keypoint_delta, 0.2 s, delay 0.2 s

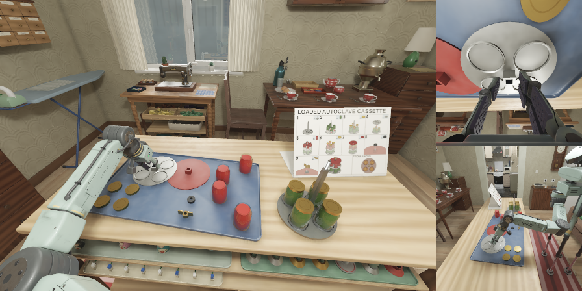R -292 505 582, 8 88 46, -98 0 17, 37. Base. Camera 555, 0 57 82, 100 0 0

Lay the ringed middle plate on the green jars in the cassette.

R501507504500500500500500500 B500500500
